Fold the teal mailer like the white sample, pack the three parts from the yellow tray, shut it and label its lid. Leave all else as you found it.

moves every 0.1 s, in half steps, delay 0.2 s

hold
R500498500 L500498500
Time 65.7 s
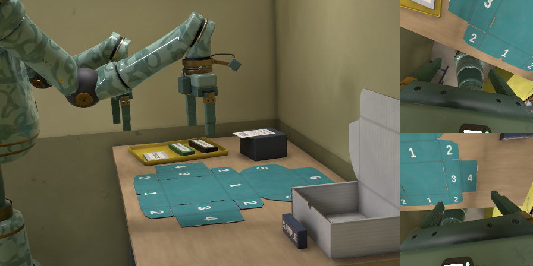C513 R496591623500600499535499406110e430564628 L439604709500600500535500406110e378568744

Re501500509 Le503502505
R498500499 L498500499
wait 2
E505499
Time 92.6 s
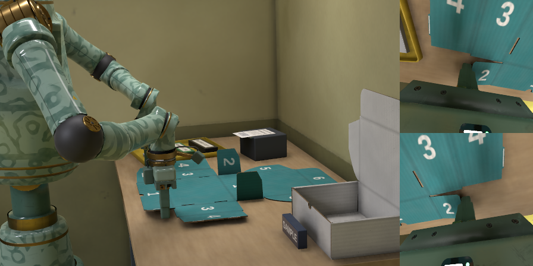C513 R472642622498600501517502401000e439578558 L455641720499600498517498402000e417569780

R493462535544498507500 L504462466456500493500
R492462541521500502500 L508462459480500496500
R492464545496502500500e523516530 L511464454506500501500
R489474555474500498500 L510474447527500505500
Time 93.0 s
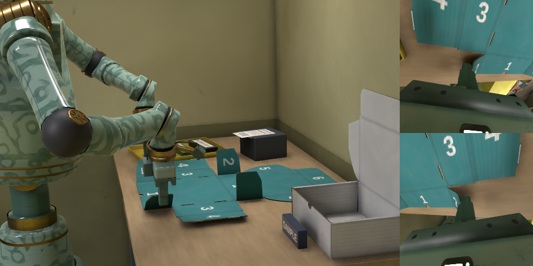C513 R470635628493595530516531406000e435574551 L456634714504595469517468407000e409566786

R488486561464500495500 L510486442537500506500
R489500560463500494500 L513500441537500506500
R491512556467500494500 L512512443534500504500
R491524552480500496500 L508526450521500502500
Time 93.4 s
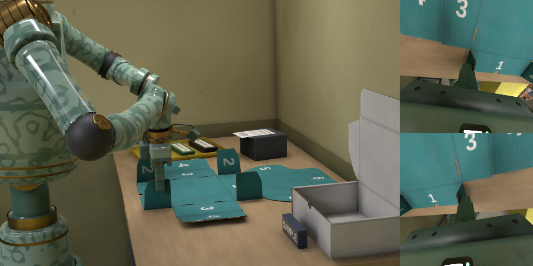C513 R468630640496599512517513402000e444579563 L458629702501599487517487402000e423567777

R492534545 L507534456
R492538532 L505538469
R495538522 L502538479
R496532512 L502530488
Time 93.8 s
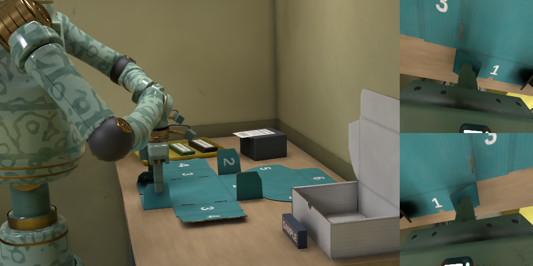C513 R467636650498600499517499401000e451584579 L460635692499600500518500402000e436570760

R498516504 L500516496
R500478491 L497478510
R503444477 L494444524
R507440456 L494438542
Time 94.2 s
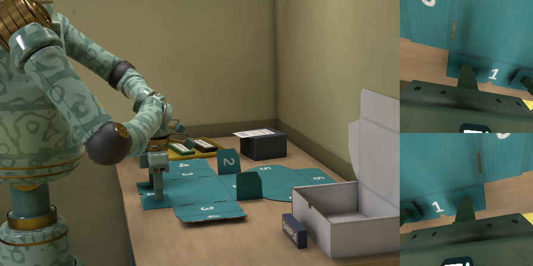C513 R466641652498600499517500401000e449587582 L461640690499600500517500402000e435574757

R510454442e501472446 L490454558
R513472428 L485472571
R513484425 L485484576
R508492450 L490492549
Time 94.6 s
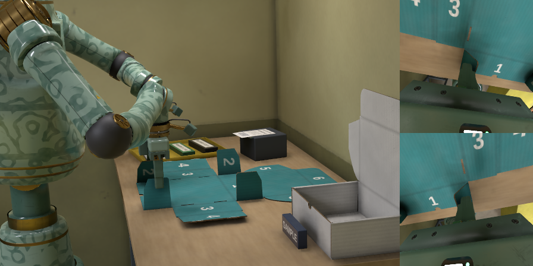C513 R468630642498600500517500401000e451581574 L459629700500600499517499402000e434567766

L495498518
hold
R500500500498500499500
hold
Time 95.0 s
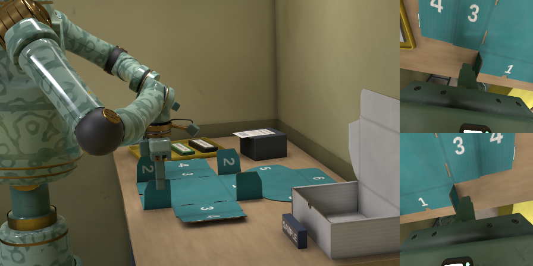C513 R469629634498600500517500401000e449577565 L457627708500600499517499402000e429564775

hold
hold
hold
R493474510500464500518 L515470501497512501540
R483450523502428501500 L529446504497524501540
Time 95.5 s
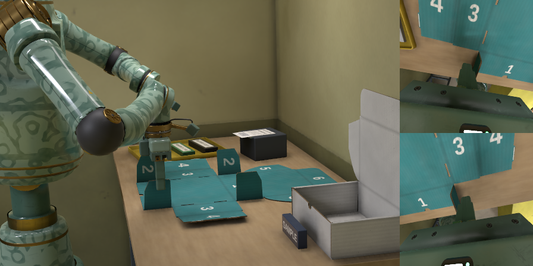C513 R469629634498600499517499401000e449577565 L457627708500600500517500402000e429564775

R474454541502414501500e527496530 L550450508500540500540
R466476555500414500500e522514548 L567472511500554500540
R458490566500414500500e522522561 L579484513500564500540
R457494572502416501500e520522569 L581490514498568499525
